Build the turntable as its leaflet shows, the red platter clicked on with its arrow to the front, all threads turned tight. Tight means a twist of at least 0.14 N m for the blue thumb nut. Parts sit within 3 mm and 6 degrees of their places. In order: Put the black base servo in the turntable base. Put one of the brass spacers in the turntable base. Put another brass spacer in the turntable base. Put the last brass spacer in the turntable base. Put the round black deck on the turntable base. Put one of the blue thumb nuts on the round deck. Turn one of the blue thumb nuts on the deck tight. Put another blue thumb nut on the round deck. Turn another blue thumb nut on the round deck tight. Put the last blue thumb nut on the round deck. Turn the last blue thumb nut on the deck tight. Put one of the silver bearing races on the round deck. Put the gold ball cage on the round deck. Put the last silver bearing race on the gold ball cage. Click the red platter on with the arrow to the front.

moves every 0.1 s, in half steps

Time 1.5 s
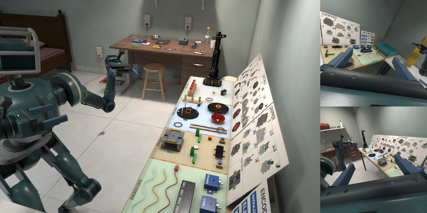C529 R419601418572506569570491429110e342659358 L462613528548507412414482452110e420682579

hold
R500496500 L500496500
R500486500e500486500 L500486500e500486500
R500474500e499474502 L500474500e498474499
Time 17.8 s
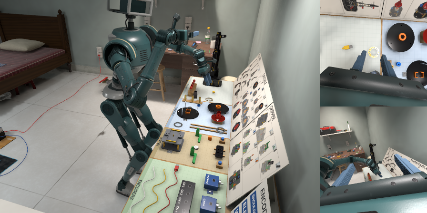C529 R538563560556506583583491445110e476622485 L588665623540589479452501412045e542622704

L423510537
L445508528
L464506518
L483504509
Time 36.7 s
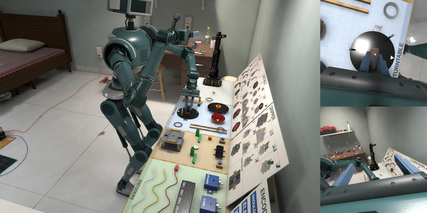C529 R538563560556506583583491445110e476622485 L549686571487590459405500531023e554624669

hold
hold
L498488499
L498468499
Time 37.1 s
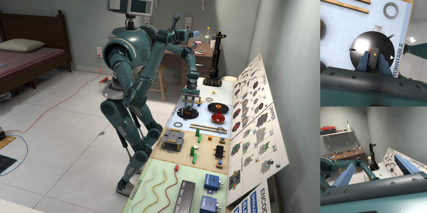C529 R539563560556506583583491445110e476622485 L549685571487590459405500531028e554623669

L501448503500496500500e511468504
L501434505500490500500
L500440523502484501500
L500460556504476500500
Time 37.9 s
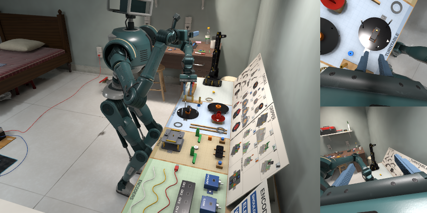C529 R538563560556506583583491445110e476622485 L549670594499591459400500502028e551614692

L501508595504472500500
L499518578503474499500
L500528553503478499500
L501532526502484501500
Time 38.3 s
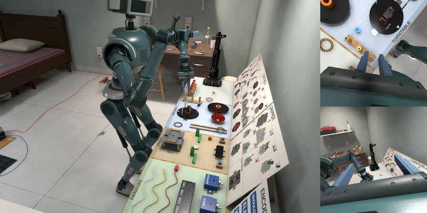C529 R538563560556506583583491445110e476622485 L549674611507592461402500482028e543613707

L500526507502492501500
L501514503e502498497
hold
hold
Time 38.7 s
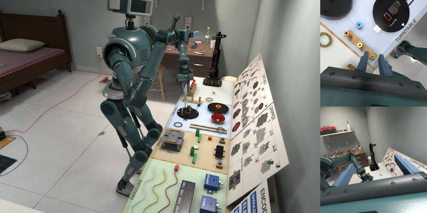C529 R538563560556506583583491445110e476622485 L549677612508592462402500479028e542614708

hold
L500518500
L502536501
L502536501502498501500
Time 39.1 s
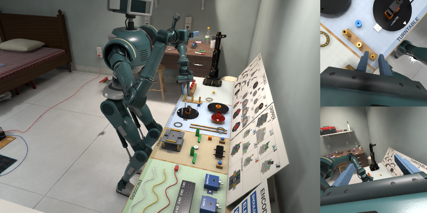C529 R538563560556506583583491445110e476622485 L549681612508592462402500479028e542616707

L502526501
L500514500500500500500
L500504500
hold
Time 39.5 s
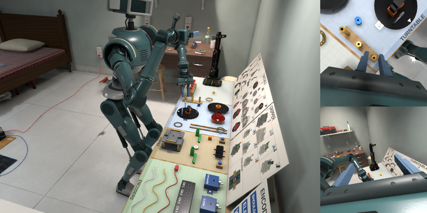C529 R538563560556506583583491445110e476622485 L549685612508592462402500478028e542617707

L500500500500500500472
L500500500
hold
hold
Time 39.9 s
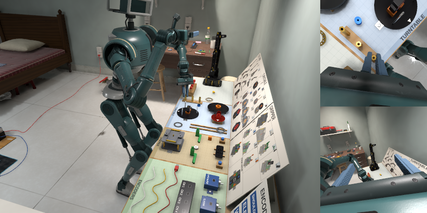C529 R538563560556506583583491445110e476622485 L549685612508592462402500478012e542617707

hold
hold
L500480500
L500458500
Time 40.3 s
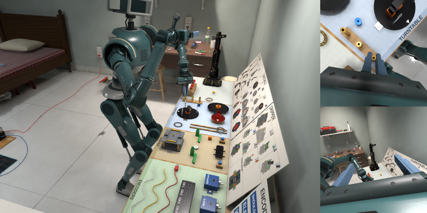C529 R539563560556506583583491445110e476622485 L549682612508592462402500478011e542617707

L500438500
L498430492
L495436465
L492450433e544490435
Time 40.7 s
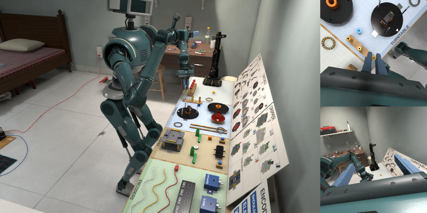C529 R538563560556506583583491445110e476622485 L548668607508592462402500478011e545612705

L492472414e550498413
L490492409
L489500411
L491504423
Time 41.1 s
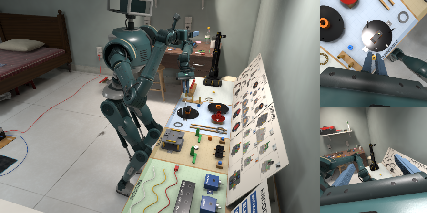C529 R539563560556506583583491445110e476622485 L546666588508593463402500478011e554613685

L494514450
L499522478
L499516495
hold
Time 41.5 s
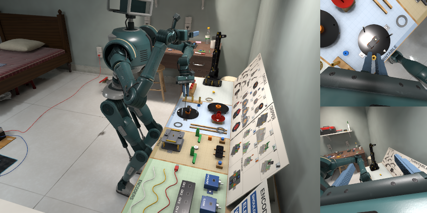C529 R539563560556506583583491445110e476622485 L546669583509592463402500478011e555616678

hold
hold
L500504500
L500506500
L500506500
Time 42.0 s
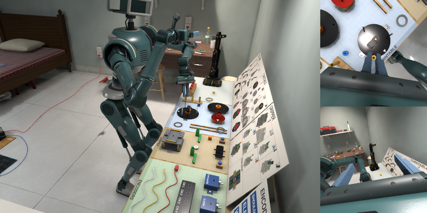C529 R538563560556506583583491445110e476622485 L545670583509592463402500478011e555617678

L502506501
L502506501
L501504498
hold
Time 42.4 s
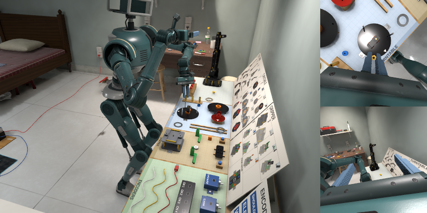C529 R538563560556506583583491445110e476622485 L546671583509592463402500478011e555617678

L500502500
hold
hold
L500506500
